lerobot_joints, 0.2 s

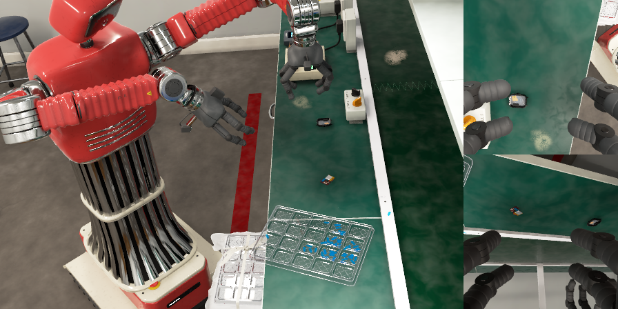R joints 128 15 -101 98 104 -42 -70, 545 156 202, 25 63 -74, -90 42 5, 62, tips 18 -43 147, 18 35 147, -18 35 147, -18 -35 147. L joints 140 58 -115 91 -71 98 -102, 544 392 193, -1 0 -100, -67 -75 1, 59, tips 18 42 145, 18 -32 133, -18 -32 133, -18 33 133. Torso joints 245. Camera 1533 -552 1050, -66 44 -61, 63 77 -13
{"right_j1.pos": 128.3, "right_j2.pos": 15.1, "right_j3.pos": -101.3, "right_j4.pos": 97.8, "right_j5.pos": 103.6, "right_j6.pos": -41.5, "right_j7.pos": -69.8, "right_grip.pos": 49, "right_thumb_x.pos": 18.4, "right_thumb_y.pos": -43.0, "right_thumb_z.pos": 147.0, "right_index_x.pos": 18.4, "right_index_y.pos": 34.9, "right_index_z.pos": 147.1, "right_middle_x.pos": -18.4, "right_middle_y.pos": 34.9, "right_middle_z.pos": 147.1, "right_ring_x.pos": -18.4, "right_ring_y.pos": -34.8, "right_ring_z.pos": 147.1, "left_j1.pos": 140.1, "left_j2.pos": 58.0, "left_j3.pos": -114.7, "left_j4.pos": 90.9, "left_j5.pos": -70.6, "left_j6.pos": 98.0, "left_j7.pos": -101.7, "left_grip.pos": 47, "left_thumb_x.pos": 18.4, "left_thumb_y.pos": 42.5, "left_thumb_z.pos": 144.6, "left_index_x.pos": 18.4, "left_index_y.pos": -32.3, "left_index_z.pos": 133.4, "left_middle_x.pos": -18.4, "left_middle_y.pos": -32.3, "left_middle_z.pos": 133.4, "left_ring_x.pos": -18.4, "left_ring_y.pos": 32.6, "left_ring_z.pos": 133.4, "t1.pos": 244.7}

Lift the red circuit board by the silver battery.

{"right_j1.pos": 130.0, "right_j2.pos": 15.3, "right_j3.pos": -107.8, "right_j4.pos": 104.0, "right_j5.pos": 85.8, "right_j6.pos": -28.7, "right_j7.pos": -65.0, "right_grip.pos": 35, "right_thumb_x.pos": 18.4, "right_thumb_y.pos": -34.5, "right_thumb_z.pos": 147.0, "right_index_x.pos": 18.4, "right_index_y.pos": 23.3, "right_index_z.pos": 147.1, "right_middle_x.pos": -18.4, "right_middle_y.pos": 23.3, "right_middle_z.pos": 147.1, "right_ring_x.pos": -18.4, "right_ring_y.pos": -23.4, "right_ring_z.pos": 147.1, "left_j1.pos": 137.0, "left_j2.pos": 55.9, "left_j3.pos": -114.3, "left_j4.pos": 88.8, "left_j5.pos": -71.6, "left_j6.pos": 95.2, "left_j7.pos": -110.9, "left_grip.pos": 34, "left_thumb_x.pos": 18.4, "left_thumb_y.pos": 33.4, "left_thumb_z.pos": 132.5, "left_index_x.pos": 18.4, "left_index_y.pos": -23.0, "left_index_z.pos": 130.3, "left_middle_x.pos": -18.4, "left_middle_y.pos": -23.0, "left_middle_z.pos": 130.3, "left_ring_x.pos": -18.4, "left_ring_y.pos": 23.2, "left_ring_z.pos": 130.3, "t1.pos": 244.5}
